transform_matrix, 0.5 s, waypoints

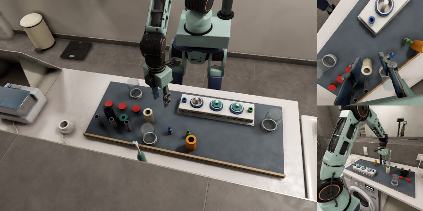R 525 -98 144, 1 0 -100, 56 83 1, 50. Base. Camera 1085 81 914, -55 -19 -81, -20 97 -9
matrix: -0.828 0.560 0.008 0.525 0.560 0.828 0.004 -0.098 -0.005 0.008 -1.000 0.144; gripper: 0.050
base: 0.000 0.000 0.000

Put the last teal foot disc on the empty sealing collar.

matrix: -0.369 0.929 0.004 0.565 0.929 0.369 0.002 -0.250 0.000 0.005 -1.000 0.129
